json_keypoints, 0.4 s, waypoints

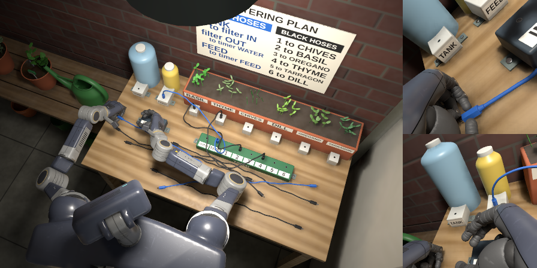R 572 144 966, 30 80 -51, 93 -36 -2, 28, tips 15 25 125, 24 68 125, 7 68 125, -10 40 66, -21 39 60. L 619 278 846, 0 -1 -100, -92 39 0, 3, tips 17 -33 106, 18 -59 108, 6 -43 74, -10 -40 66, -22 -39 60. Base. Camera -111 -236 2372, 42 7 -91, 14 -99 -2
{"right": {"points": [536.0, 47.0, 1027.9, 549.6, 152.1, 966.8, 594.0, 135.0, 965.8], "thumb": [14.9, 25.3, 124.6], "index": [23.5, 67.8, 125.1], "middle": [6.8, 67.8, 125.4], "ring": [-10.1, 40.1, 66.0], "little": [-21.1, 38.7, 59.9]}, "left": {"points": [618.8, 278.8, 966.3, 608.4, 282.7, 846.2, 629.9, 273.7, 846.3], "thumb": [17.1, -33.0, 106.4], "index": [18.1, -59.4, 108.2], "middle": [6.4, -43.2, 73.9], "ring": [-10.1, -40.2, 65.9], "little": [-21.6, -39.1, 59.7]}, "base": [0.0, 0.0, 0.000]}

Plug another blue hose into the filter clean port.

{"right": {"points": [536.0, 47.3, 1027.9, 549.8, 152.4, 966.8, 593.9, 135.4, 965.8], "thumb": [15.1, 25.7, 124.6], "index": [23.5, 67.9, 125.1], "middle": [6.8, 67.8, 125.3], "ring": [-10.1, 40.1, 65.8], "little": [-20.8, 38.7, 59.9]}, "left": {"points": [618.4, 279.2, 964.5, 608.9, 282.6, 844.4, 627.9, 274.7, 844.5], "thumb": [18.1, -34.9, 104.5], "index": [19.2, -56.9, 106.2], "middle": [6.4, -43.2, 70.9], "ring": [-10.1, -40.2, 62.9], "little": [-20.6, -39.1, 56.7]}, "base": [-0.1, 0.1, 0.000]}
